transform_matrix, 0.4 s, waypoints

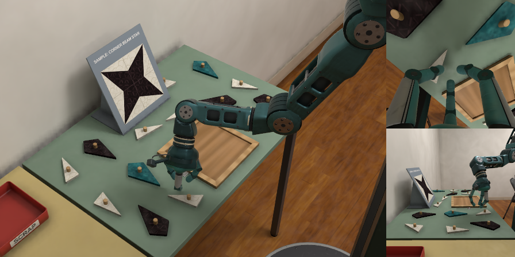R 493 84 57, 7 -7 -99, 12 -99 8, 30, tips 0 -24 152, 20 12 153, -20 12 153. Base. Camera 134 1075 1290, 22 -68 -69, -95 -31 0
matrix: 0.990 0.123 0.074 0.493 0.128 -0.989 -0.069 0.084 0.065 0.078 -0.995 0.057; gripper: 0.030; thumb: 0.000 -0.024 0.152; index: 0.020 0.012 0.153; middle: -0.020 0.012 0.153
base: 0.000 0.000 0.000

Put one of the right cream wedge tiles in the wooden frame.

matrix: 0.999 -0.038 0.001 0.461 -0.038 -0.999 -0.002 0.109 0.001 0.002 -1.000 0.046; gripper: 0.031; index: 0.021 0.012 0.153; middle: -0.021 0.012 0.153
